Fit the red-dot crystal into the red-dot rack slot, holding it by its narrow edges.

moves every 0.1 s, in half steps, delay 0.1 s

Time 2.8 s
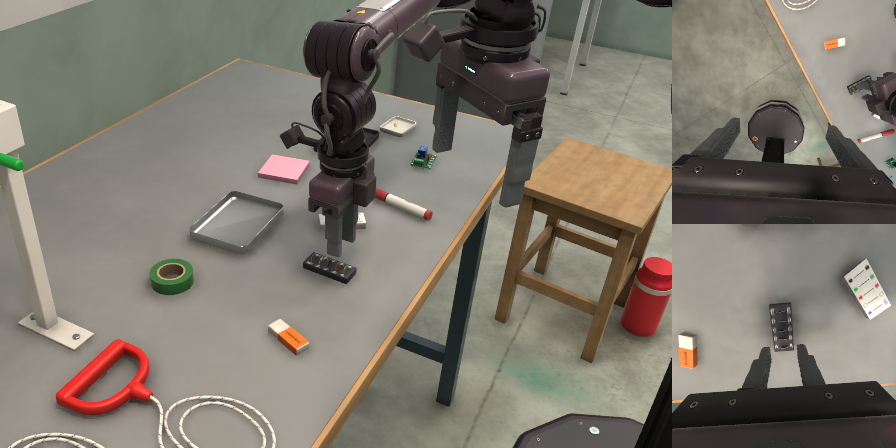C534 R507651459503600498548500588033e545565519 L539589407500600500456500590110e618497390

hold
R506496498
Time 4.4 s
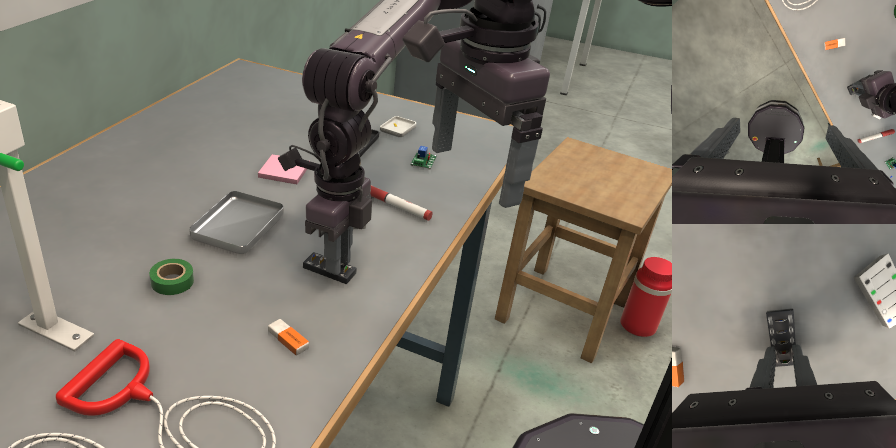C534 R507660459503600499549500587021e544565516 L539589407500600500456500590110e618497390

R503498497
hold
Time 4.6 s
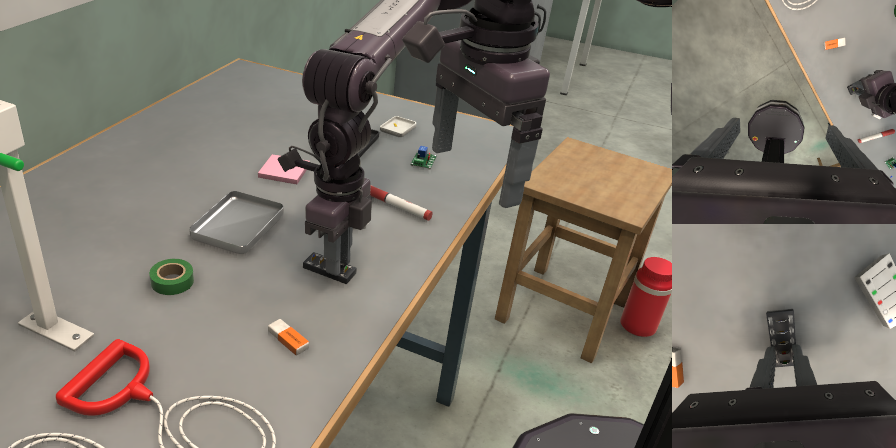C534 R507660459503600499549500587021e544565516 L539589407500600500456500590110e618497390

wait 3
R503498501
hold
hold
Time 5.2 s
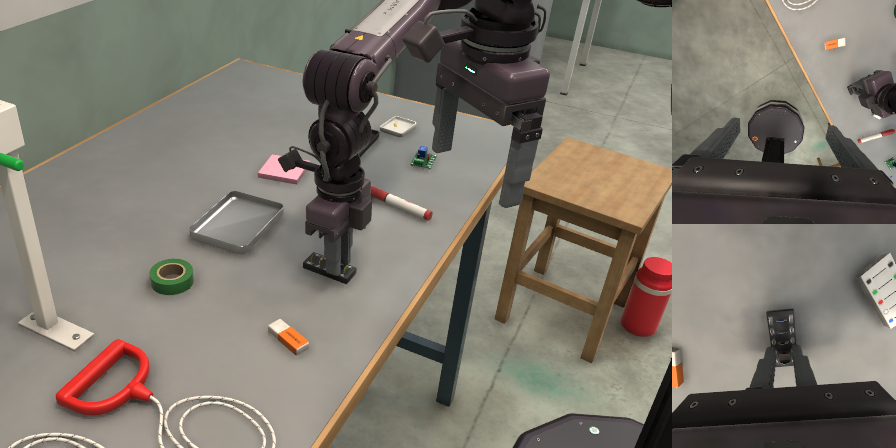C534 R507660459503600499549500587021e544565516 L539589407500600500456500590110e618497390

R504498501500500500497
hold
hold
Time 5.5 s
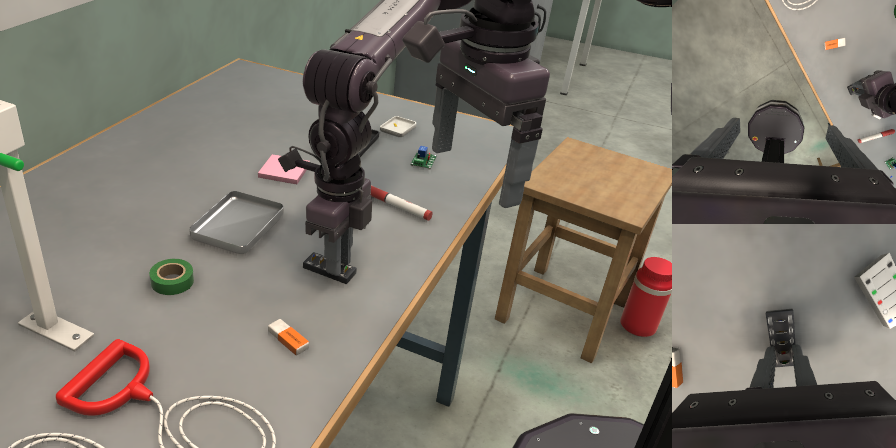C534 R507660459503600499549500587021e544565517 L539589407500600500456500590110e618497390

hold
R502498499501500502497
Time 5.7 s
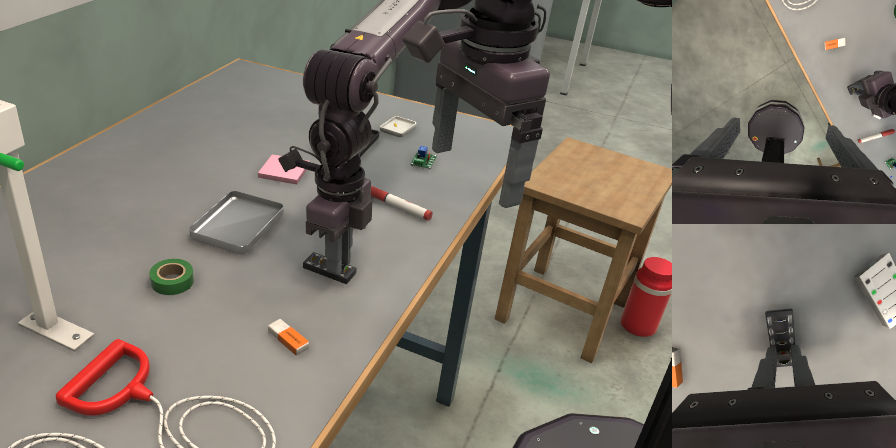C534 R507660459503600499549500587018e544565517 L539589407500600500456500590110e618497390

hold
R502498499500500500497
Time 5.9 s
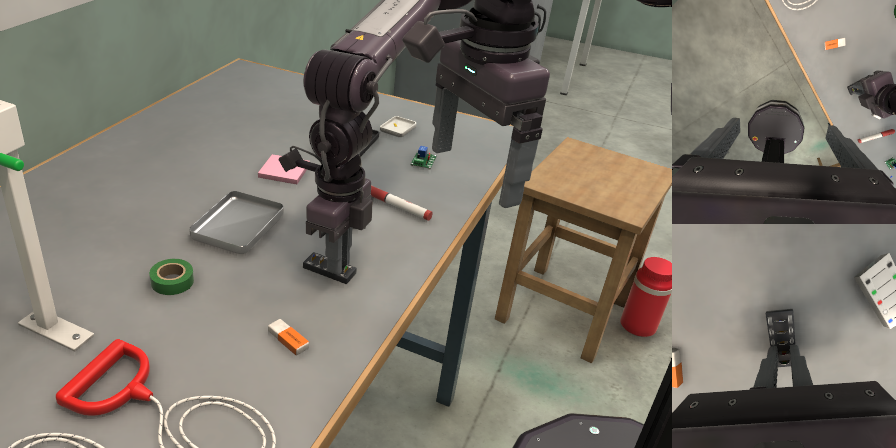C534 R507660459502600499549500587015e544565517 L539589407500600500456500590110e618497390

hold
R504496499
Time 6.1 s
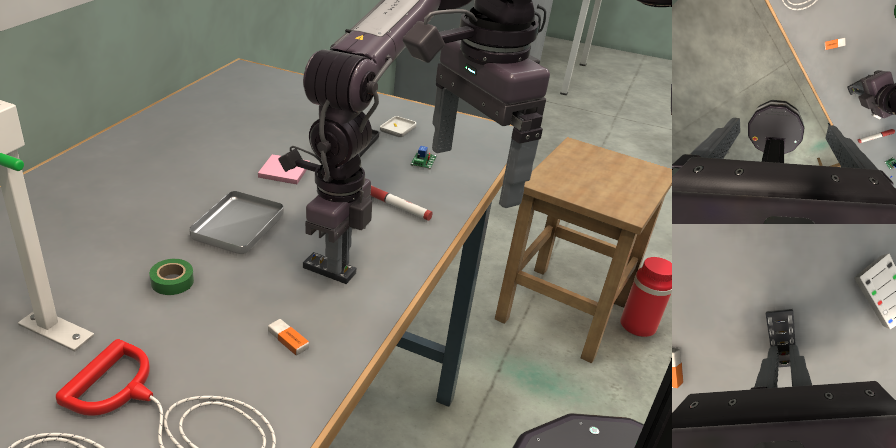C534 R507660459503600499549500587013e544565517 L539589407500600500456500590110e618497390

hold
hold
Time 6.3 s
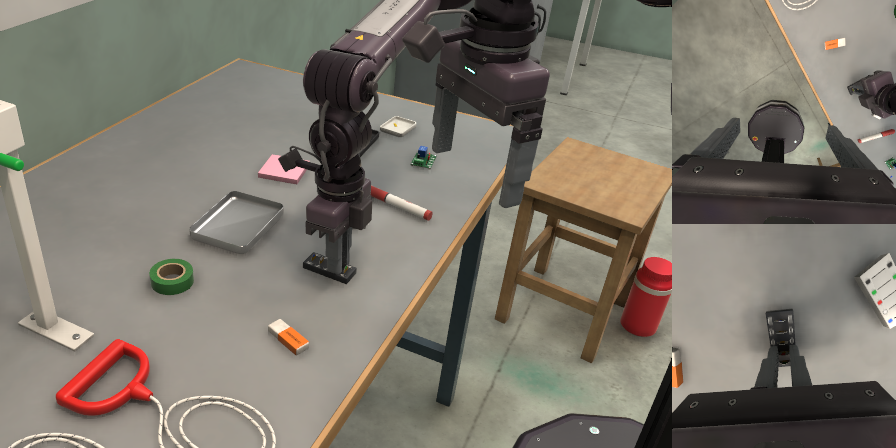C534 R507660459503600499549500587013e544565517 L539589407500600500456500590110e618497390

hold
hold
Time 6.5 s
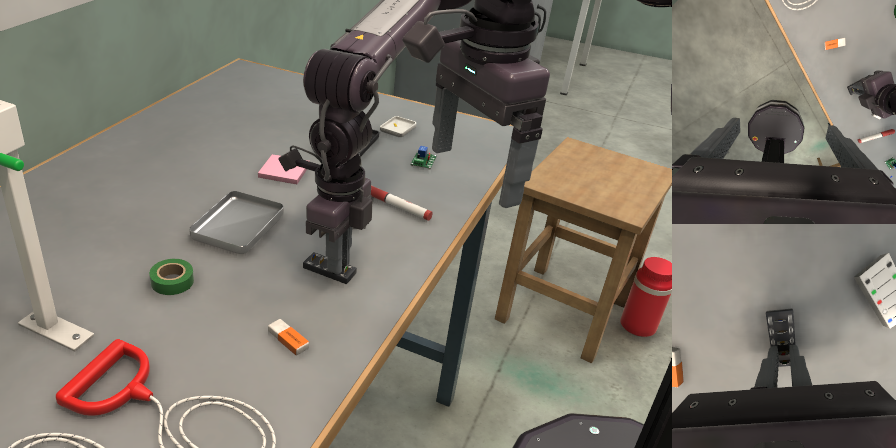C534 R507660459503600499549500587013e544565517 L539589407500600500456500590110e618497390

hold
R502492499
R502486499
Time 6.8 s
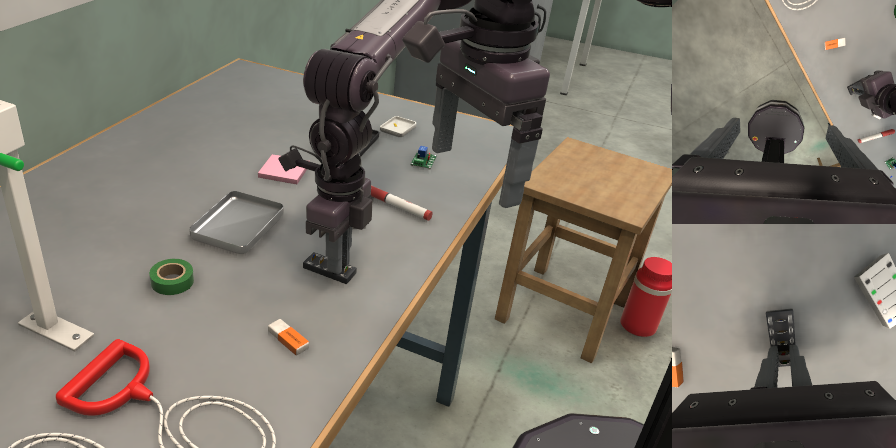C534 R507660459503600499549500587013e544565517 L539589407500600500456500590110e618497390

R504478499
R505472503500498500500e498482501
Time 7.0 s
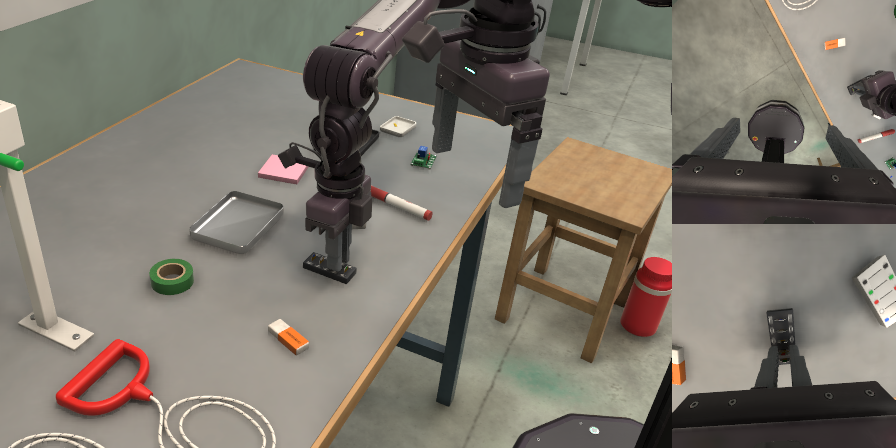C534 R507658459503600499549500587013e544564517 L539589407500600500456500590110e618497390

R504468518500488500500e499470509
R505470534500478500500e502466520
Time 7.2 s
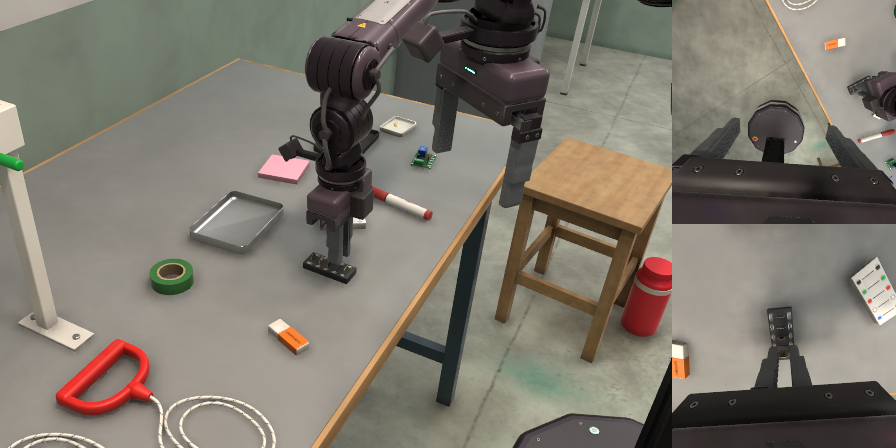C534 R507655459503600499547500588013e544563518 L539589407500600500456500590110e618497390

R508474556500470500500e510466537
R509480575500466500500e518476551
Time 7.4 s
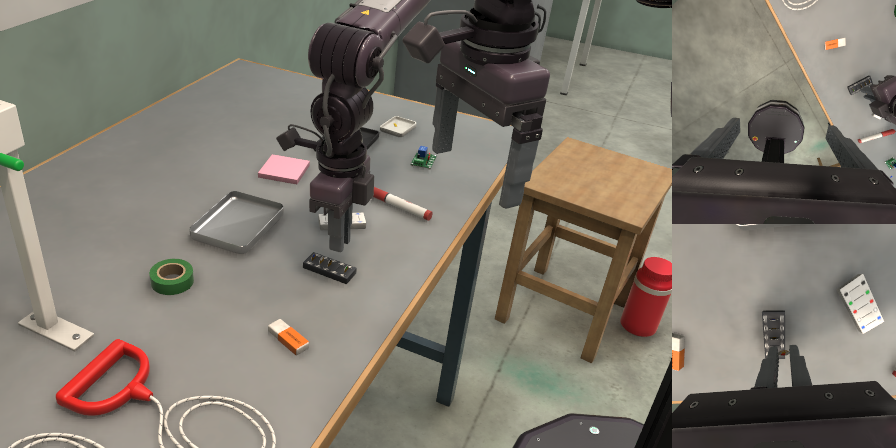C534 R507652464503600499538500592013e545559521 L539590407500600500456500590110e618497390

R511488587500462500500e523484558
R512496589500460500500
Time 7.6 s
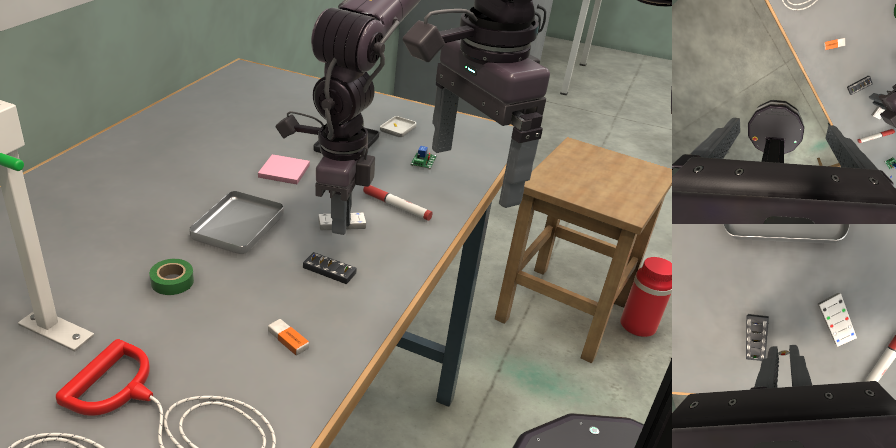C534 R508650473503600499525500597013e547555527 L539589407500600500456500590110e618497390

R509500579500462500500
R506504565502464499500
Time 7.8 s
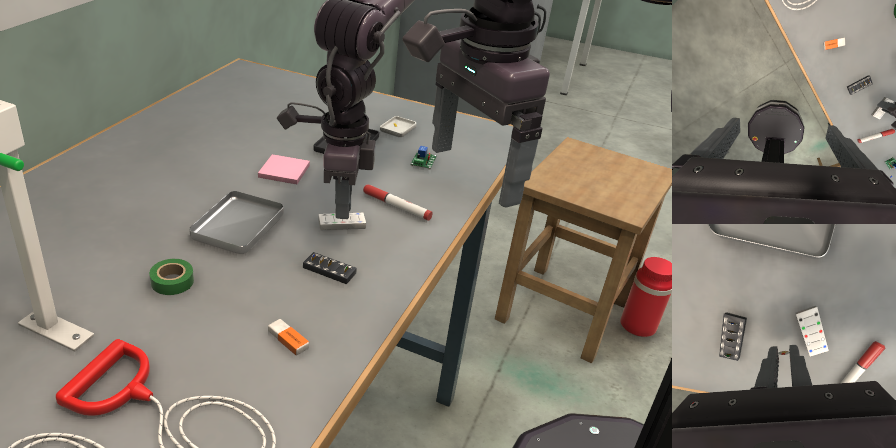C534 R508650483503600499510500599013e550554534 L539589407500600500456500590110e618497390

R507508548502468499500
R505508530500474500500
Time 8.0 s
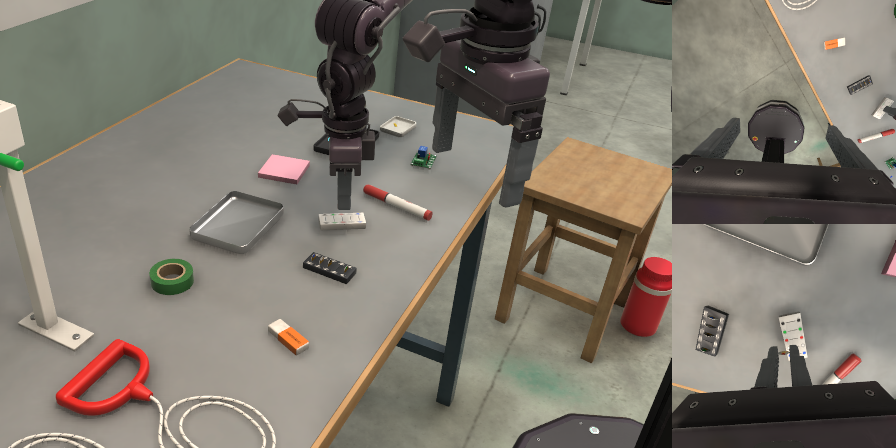C534 R509652491503600500494500600013e554554540 L539589407500600500456500590110e618497390

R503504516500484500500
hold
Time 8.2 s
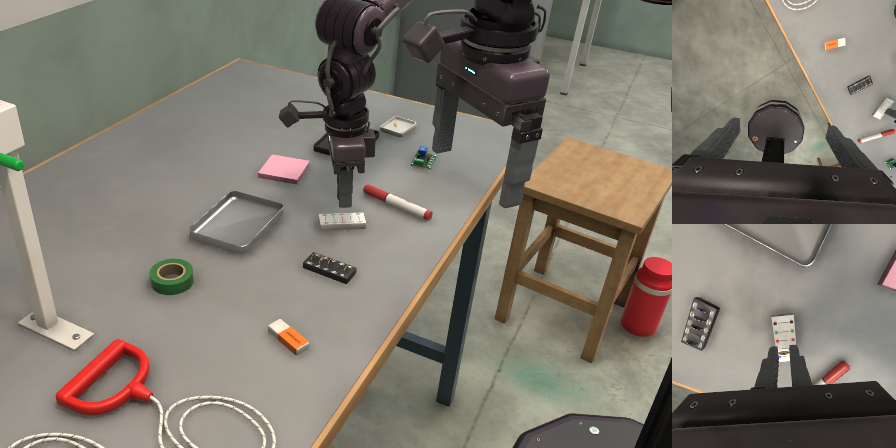C534 R509652492503600500488500599013e554554541 L539590407500600500456500590110e618497390

hold
hold
R501508497499502509500
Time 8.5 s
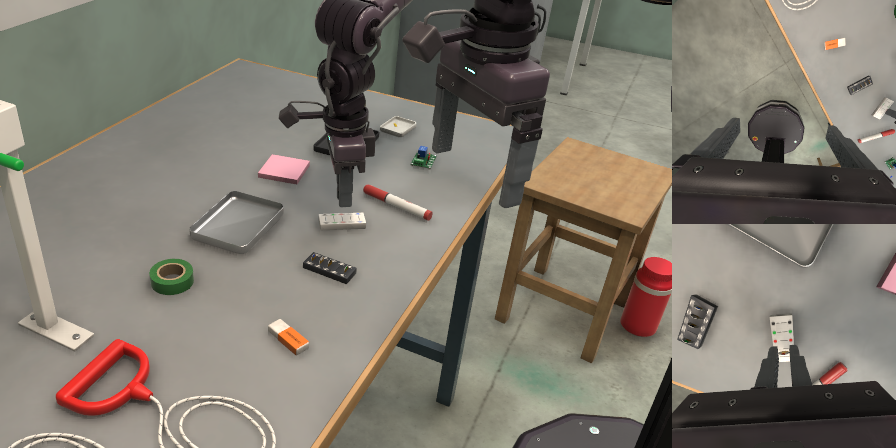C534 R509652493503600501487500599013e554554541 L539589407500600500456500590110e618497390

R501520497499502517500
R504520499499502515500
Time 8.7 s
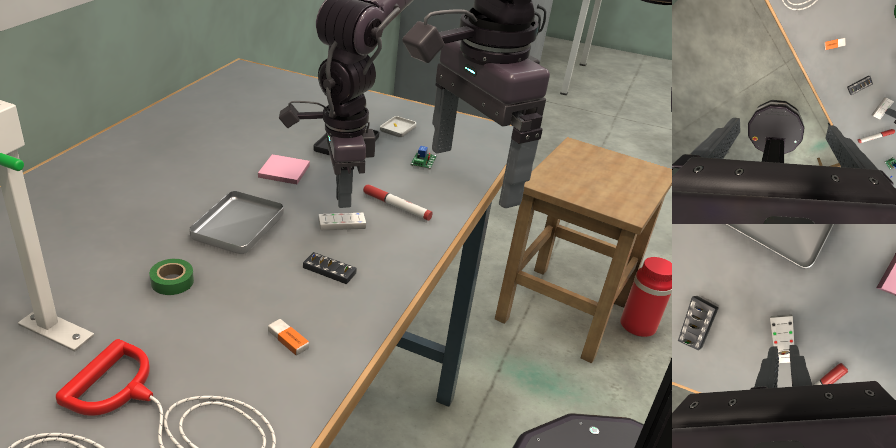C534 R508653492501600500487500599013e555554542 L539590407500600500456500590110e618497390

R504516499499500509500
R502510499499500504500
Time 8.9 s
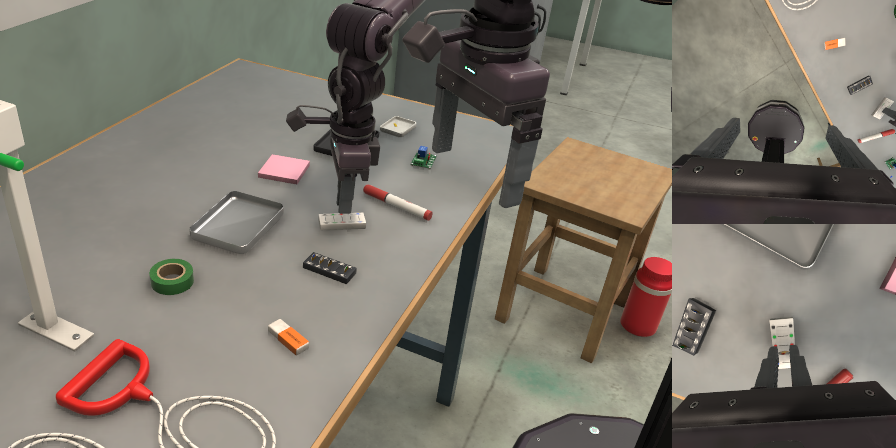C534 R509656493494600500488500599013e556556544 L539589407500600500456500590110e618497390

R501506497
hold
